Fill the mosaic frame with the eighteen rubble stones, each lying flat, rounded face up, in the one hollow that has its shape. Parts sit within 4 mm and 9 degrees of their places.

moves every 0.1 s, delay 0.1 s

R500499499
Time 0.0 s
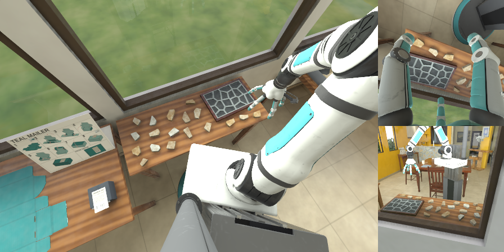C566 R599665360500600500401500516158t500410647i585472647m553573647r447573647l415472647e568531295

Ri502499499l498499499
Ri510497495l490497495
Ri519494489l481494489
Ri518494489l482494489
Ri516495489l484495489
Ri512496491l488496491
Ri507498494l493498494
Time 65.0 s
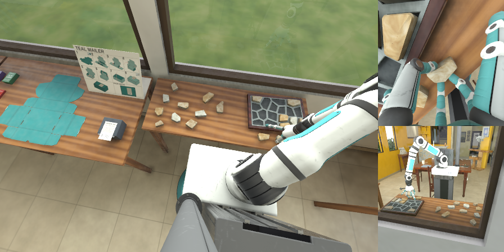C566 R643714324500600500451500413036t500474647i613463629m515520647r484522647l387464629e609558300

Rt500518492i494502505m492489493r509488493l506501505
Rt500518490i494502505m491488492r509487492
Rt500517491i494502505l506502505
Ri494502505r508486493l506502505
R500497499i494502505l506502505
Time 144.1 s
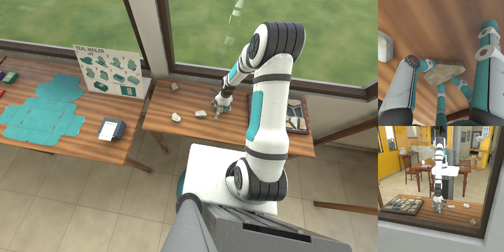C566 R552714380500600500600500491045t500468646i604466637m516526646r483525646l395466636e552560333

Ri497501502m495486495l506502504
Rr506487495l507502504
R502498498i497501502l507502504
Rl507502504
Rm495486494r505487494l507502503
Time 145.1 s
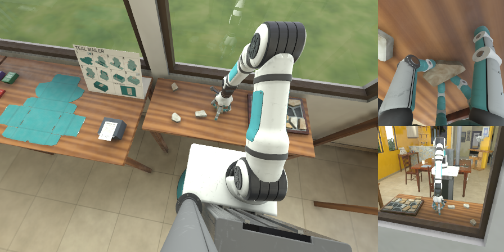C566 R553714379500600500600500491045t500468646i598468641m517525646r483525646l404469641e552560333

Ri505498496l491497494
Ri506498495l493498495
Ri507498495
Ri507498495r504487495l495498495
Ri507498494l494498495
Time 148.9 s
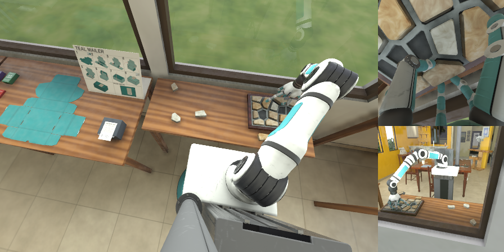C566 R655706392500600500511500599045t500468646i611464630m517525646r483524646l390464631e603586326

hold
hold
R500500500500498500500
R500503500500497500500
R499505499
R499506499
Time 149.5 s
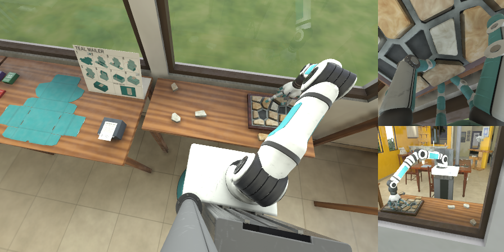C566 R655707392500600500509500600045t500468646i611464630m517525646r483524646l390464631e603587326

R499505499
R499504499
hold
hold
Rt500513494i501500499m496490496r503490496l499500499
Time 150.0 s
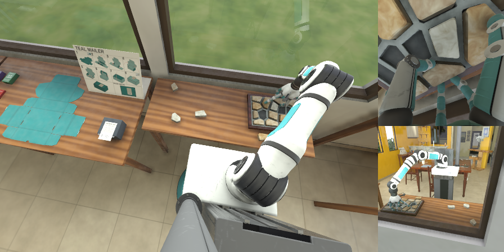C566 R655710392500600500509500600046t500467646i611464630m517525646r483524646l389464630e603589327

Rt500504498i501500500m499496499r501497499
Rt500499500i501500500m500501500r500501500l501500500
R500497499i499500500l501500501
R499492499m501501500r499501500
R498486499t500500499i499500500
R489477498500499500500t500498500m502502500r498502500
R478473496t500497500i503499499m503503500r497504500l499500499
R462480494500498500500i501500500m503503500r497504500l498499499
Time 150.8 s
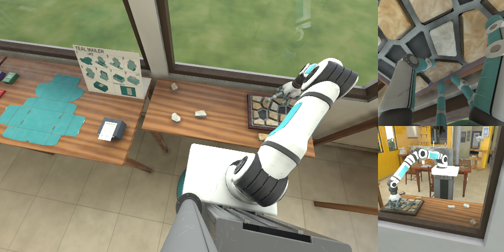C566 R652703392500600500508500600051t500465646i610465631m518527646r482527646l390464631e600579325

R449491491500497500500i501500500m503502500l498499498
R440497490500496500500i501500499r498501500
R437499489500496500500
R436499489500496500500i501499499l497499497
R437499490500496501500l496499496
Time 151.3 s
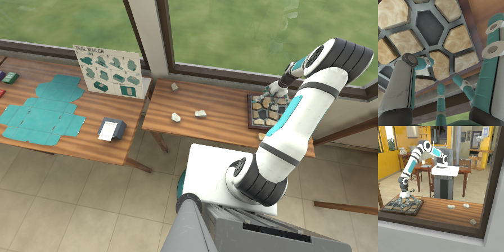C566 R627700387501600500502500600057t500463646i612464629m521530646r478530646l391464633e589565325

R437499490500496501500l496499496
R437499489500496501500l496499496
R437499489499496501500l496499496
R438499489499496501500l496499496
R438499490500496501500
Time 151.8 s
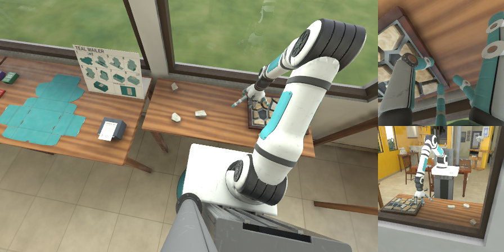C566 R592700382500600500495500600057t500463646i613463629m522530646r478530646l390464632e573555325

R438499490500495500500
R438499489500495500500
R437500489500496501500
R438499489500496501500
R438499489500496501500
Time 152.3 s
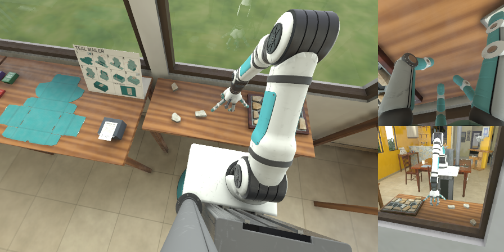C566 R558700376501600500487500599057t500463646i613463629m522530646r478530646l390464632e555549324

R438500490500496501500
R440502490500496501500
R448509491500497501500
R458516492500497501500
R474517495
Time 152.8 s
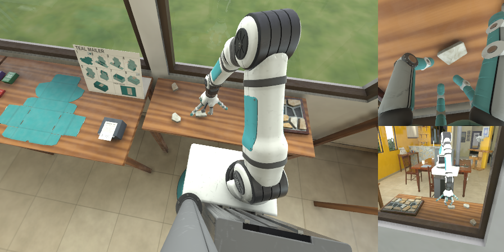C566 R526701371501600500480500598057t500463646i613463629m522530646r478530646l390464632e537549323

R489514498
R498507499
hold
R501499499
hold
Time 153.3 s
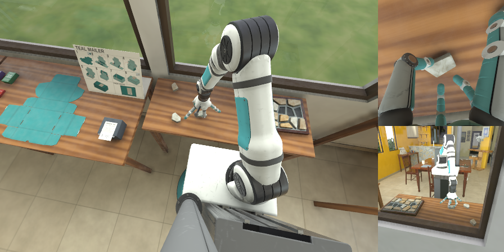C566 R519708369500600500478500598057t500463646i613463629m522530646r478530646l390464632e532554325

hold
hold
R502499499
hold
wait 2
R502506498t500502500m498498500r502498500l497499497
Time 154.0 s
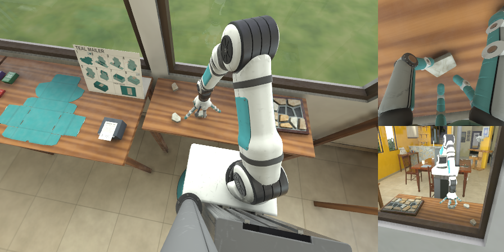C566 R519708370500600500478500598057t500463646i613463629m522530646r478530646l390464632e532554325

R502513497500499500500t500504500m498496500r503497500
R502514497
R501510498t500503500m498496500r502497500
Rt500503500m497497500r502497500
Rt500503500m497497500r502497500
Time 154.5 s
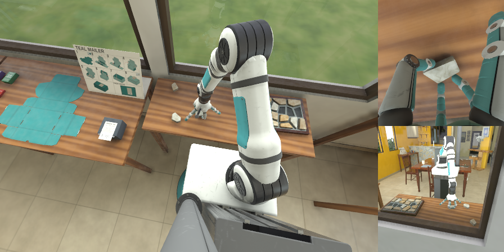C566 R520713369500600500477500597050t500467646i613463629m520526646r481527646l390464632e531558328

R500499499t500503500m500501500r502497500
Rt500503501m501501500r502496500
Rt500499500m500499500r500499500
Rt500505498i498501502m496494498r503495498l498500498
Rt500512494i495502504m492489495r507491495l501500501
Rt500517492i494502505m491487493r509488493l504501504
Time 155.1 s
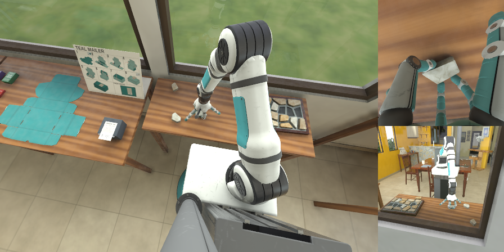C566 R520713369500600500477500597044t500470646i612463629m518525646r482524647l390464632e531558328

R501499499i494502505m492488494l506502505
Ri494502505r506488495l506502505
Rt500516493i504499496m494489495r505488495l497499497
Ri504499496l497499497
hold
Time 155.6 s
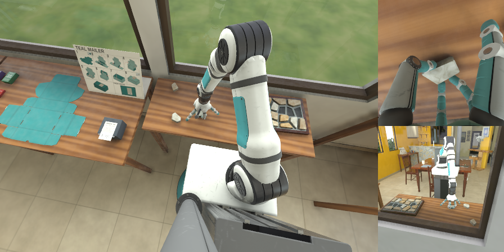C566 R520714369500600500477500597039t500471646i606465634m515523645r485523645l395466636e531558328

Ri504499496l496499497
Rl496499497
Ri502499498m495489495
Rl497499497
hold
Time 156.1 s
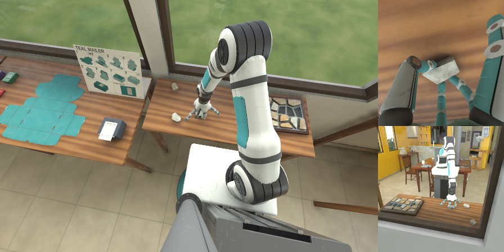C566 R520714369500600500477500597039t500471646i610464630m515523645r485523645l393465635e531558328

hold
hold
R501489499
R502478499
R509469499500498501500
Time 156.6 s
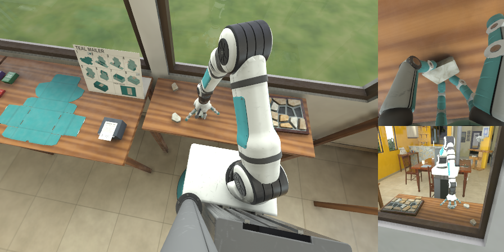C566 R520712369500600500477500597039t500471646i610464630m515523645r485523645l395466636e531557327

R519467499500495501500
R536476500500491500500
R550488500500488500500
R559496500500486500500
R563498500500485499500
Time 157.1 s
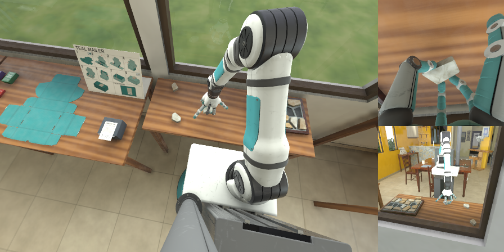C566 R537700370499600500463500593039t500471646i610464630m515523645r485523645l395466636e545547322

R564499499500484499500
R564499499500484499500
R564499500500484499500
R564499500500485499500
R564499500500485499500
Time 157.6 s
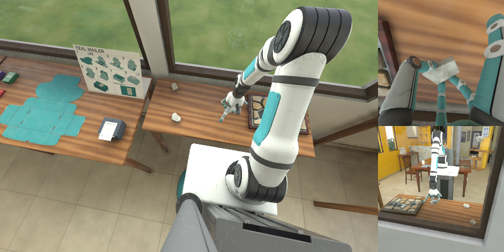C566 R568700370499600500440500580039t500471646i610464630m515523645r485523645l395466636e561548321

R564499500500484499500
R564499500500484500500
R564499500500484500500
R564499500500485499500
R564499500500485499500
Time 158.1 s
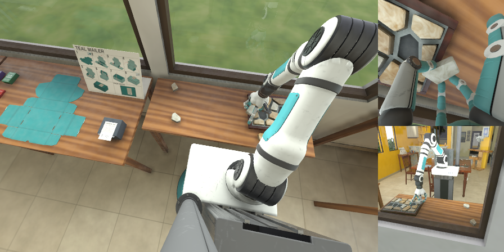C566 R602699371499600500419499559039t500471646i610464630m515523645r485523645l395466636e579552320

R564499500500484499500
R563499500500484499500
R563499500501485499500
R563499500501485499500
R563499500500484499500
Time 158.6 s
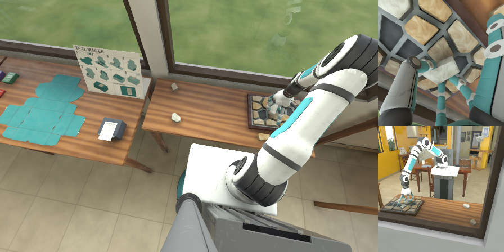C566 R636700372499600500406499533039t500471646i610464630m515523645r485523645l395466636e595561318

R562499500500484499500
R562498500500485499500
R560499500500486499500
R550506500501488499500
R538512500501490499500
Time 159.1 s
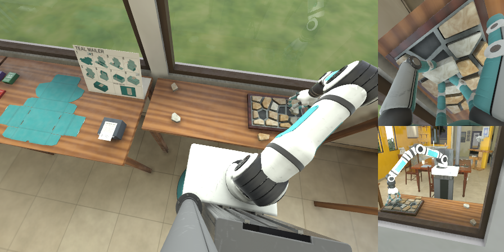C566 R670700372499600499400499504039t500471646i610464630m515523645r485523645l395466636e610578316

R521514500500494499500
R508512500
R501506500
hold
hold
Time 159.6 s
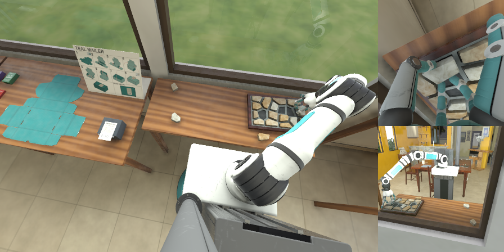C566 R681707373500600499400500495039t500471646i610464630m515523645r485523645l395466636e615591316

hold
hold
hold
R497498500
hold
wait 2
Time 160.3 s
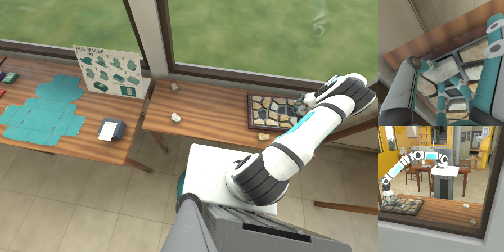C566 R681706373500600500400500495039t500471646i610464630m515523645r485523645l395466636e615590316

R498501499500499500500
R498503500500498500500
R498505500501498500500
R499505499
R499504499
R499504500
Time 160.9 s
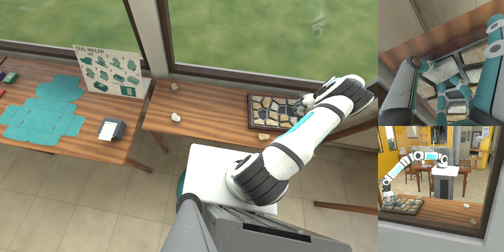C566 R681709373500600500400500492039t500472646i610464630m515523645r486523645l395466636e616592316

R499503500
hold
hold
Rt500508497i501500500m498494498r502494498l498499499
R499498499t500501500i500499500m500500501r501500500l499500500
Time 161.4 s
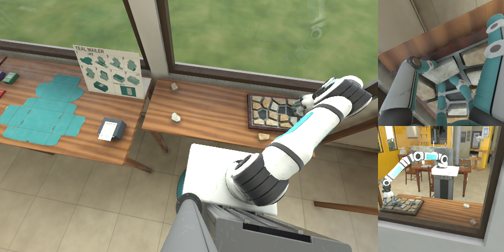C566 R681710373500600500400500492039t500471646i611464630m514523645r486523645l395466636e616593316

Rt500499500i499500500m500501500r500501500
R499497499m501501500r499501500
R499492499t500499499
R497486499m501501499
R490477499500502500500t500496500m503504500r497504500
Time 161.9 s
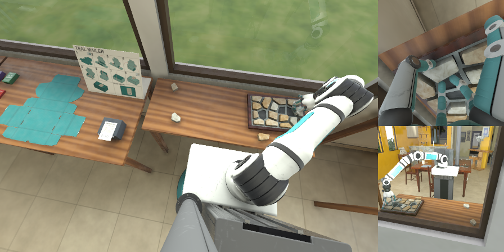C566 R681707373500600500400500492043t500469646i608464632m515524646r485525646l396467637e615590316

R479473498500504500500t500491500i504499498m507507500r493507500l495498496
R463480498500506500500t500488501i503499499m509510501r491510501
R448491497499508500500t500489501i500500501m509509501r491509501
R440497497499510500500i501500500l496499496
R438498496500511500500t500497500l496499496
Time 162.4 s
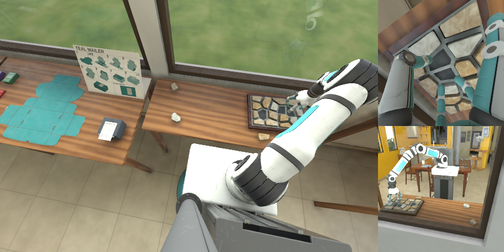C566 R663700372500600500400500503069t500457647i611464631m524534646r476534647l392465634e608574316

R437499495500511501500
R436499495500510501500
R436499496500510501500
R437499496500511501500
R437499496500511500500m500501500
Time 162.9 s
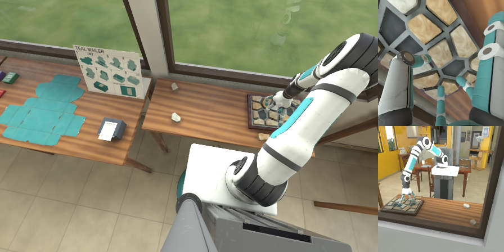C566 R629700370500600500403500523074t500455647i613463629m526536646r474536647l393465634e593558317

R437499496500511500500
R437499496500511501500
R438499495500510501500
R438499495500510501500
R437499496500511501500
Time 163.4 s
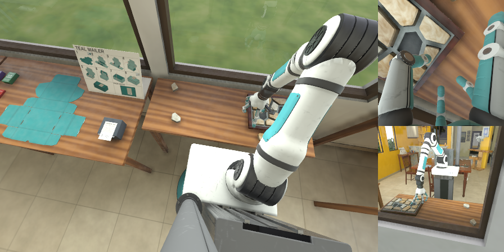C566 R591700367501600500410501544074t500455647i613463629m526537646r474536647l393465634e573549319

R437500496500511501500
R438500496500510501500
R438499496500510501500
R438499496500511501500
R438499496500511501500
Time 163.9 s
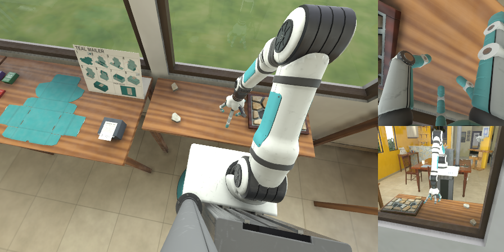C566 R561700365501600500420501560074t500455647i613463629m526537646r474536647l393465634e558546320

R438499496500511501500
R438499496500511501500
R438500496500510501500
R438500496500510501500
R438499497500511501500
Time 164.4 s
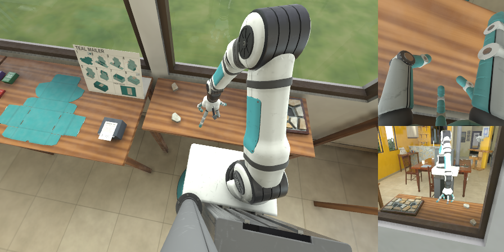C566 R524700363501600500435501576074t500455647i613463629m526537646r474536647l393465634e535546318

R437499497500511501500
R437499496500511502500
R438500496500510502500
R440501497500510501500
R447509498500509501500
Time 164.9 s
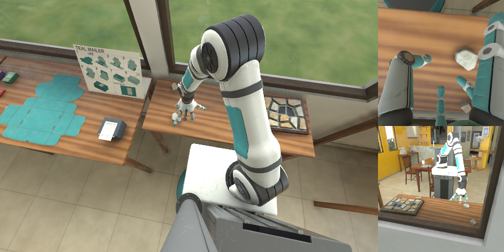C566 R493700361501600500450500587074t500455647i613463629m526537646r474536647l393465634e521549316

R458516498500507501500
R475517498500504501500
R489513499500502501500
R498507499
hold
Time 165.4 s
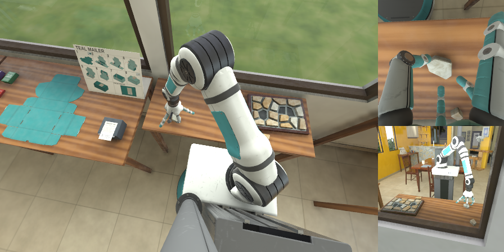C566 R477707360500600500459500591074t500455647i613463629m526537646r474536647l393465634e509557317

hold
hold
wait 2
R502499499
hold
R502499499
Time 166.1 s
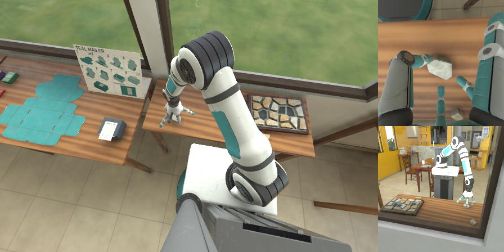C566 R478708360500600500459500591074t500455647i613463629m526537646r474536647l393465634e509558317

hold
hold
R501506498t500501500m500499500r501499500l495498495
R501513497t500504500m498496500r503496500
R501513497t500505500
R500509499t500505500m497496500r503496500
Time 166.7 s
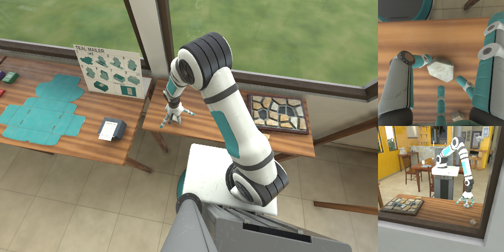C566 R478711359500600500459500591072t500456647i613463629m526536646r475535647l392465634e508560318

R501504499t500505500m497496500r503496500
Rt500505500r503496500
R501499499t500505500m497496500r503496500
Rt500505500m500501500r503496500
Rt500503499m498498499r502497499
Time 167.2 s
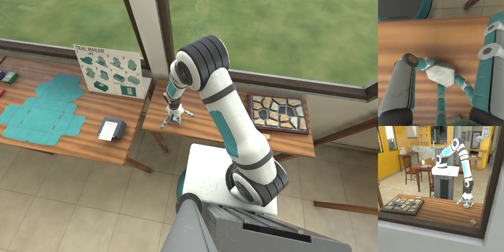C566 R478713359500600500459500591059t500463647i613463629m523532647r479530647l392465633e507561319

Rt500509496i498501502m494493497r505493497l498499498
Rt500515493i495502505m490487495r509488494l501500501
Rt500517493i493503506m490486495r510487494l504501503
Ri493502506m490486494l505502504
Ri494502505l505502504
Ri503499497r510489494l497499497
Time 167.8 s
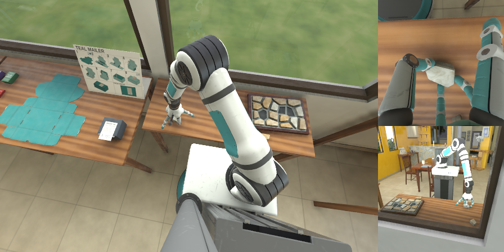C566 R478714359500600500459500591055t500465646i606466635m523531646r479527646l395466636e507562319

Ri503499497l497499497
hold
Rl497499497
Ri504499497r510490495l497499497
Ri504499497l496499496
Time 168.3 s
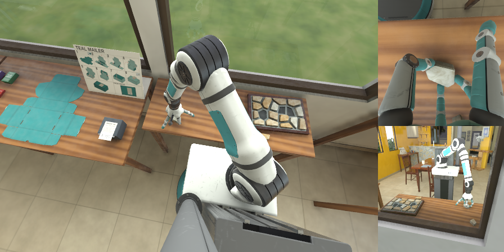C566 R478714359500600500459500591055t500465646i604466637m523530646r479527646l393465634e507562319

Rl496499496
hold
hold
hold
R500489499
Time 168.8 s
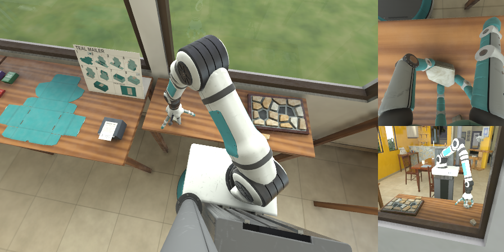C566 R478714359500600500459500591055t500465646i608465634m523530646r479527646l389464630e507562319

R502479499
R508470500501501500500
R518467500500503500500
R533474500500506500500
R548486501500509500500
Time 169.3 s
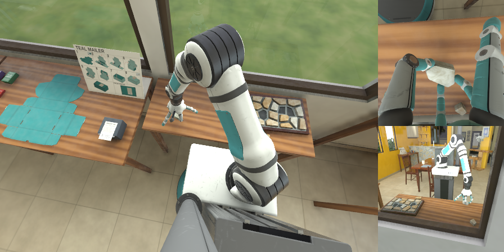C566 R486700360500600500463500593055t500465646i608465634m523530646r480527646l389464630e515551315

R557495501500511500500
R561498501500512500500
R562499501500512499500
R562499501500512499500
R562499501500512499500
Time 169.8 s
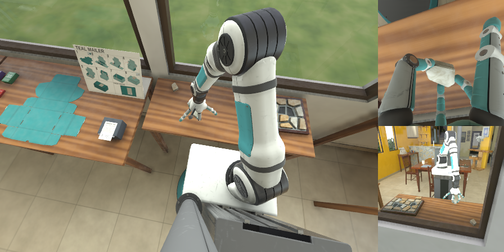C566 R514699361500600500482500598055t500465646i608465634m523530646r480527646l389464630e529546317

R562498501500512499500
R562499502500512500500
R563499502500512500500
R563499501500513499500
R562498501500513499500
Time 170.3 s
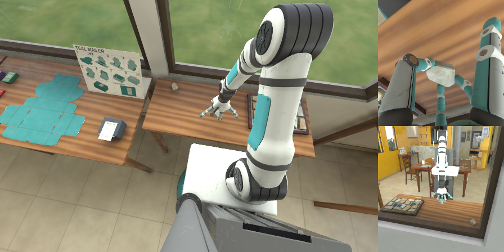C566 R548699363499600500505500600055t500465646i608465634m523530646r480527646l389464630e547545319

R562499501500512499500
R563499502500512499500
R563499502501512499500
R562499502500512499500
R562499502500512499500
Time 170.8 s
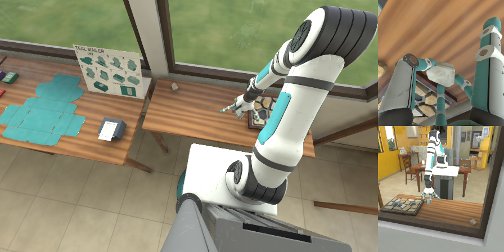C566 R584699364499600500530500596055t500465646i608465634m523530646r480527646l389464630e570547318

R563499502500512499500
R562499501500512499500
R559500502500512499500
R549506502500510499500
R537512501500507499500
